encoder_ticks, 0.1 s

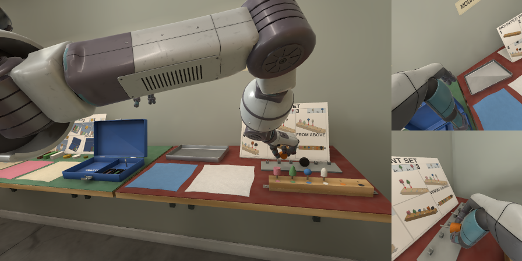R joints -35 110 25 93 31 -46 148, 756 -705 75, 55 4 -84, 23 -97 10, 11, tips 21 36 153, 23 80 155, 9 54 84. L joints 103 17 -58 108 48 -112 69, 689 -80 352, 0 0 -100, -100 0 0, 119, tips 22 14 152, 30 -130 154, 6 -130 154. Torso joints 475. Base. Camera -203 -653 412, 92 33 -21, 32 -94 -9
1654,3294,2331,3107,2402,1530,3726,11,21,36,153,23,80,155,9,54,84,3220,2241,1386,3278,2597,768,2838,119,22,14,152,30,-130,154,6,-130,154,475,0,0,2048

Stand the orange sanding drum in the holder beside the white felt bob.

1755,3277,2250,3115,2411,1534,3529,0,23,48,150,25,67,151,9,54,81,3221,2240,1385,3277,2597,768,2838,119,22,14,152,30,-130,154,6,-130,154,475,0,0,2048
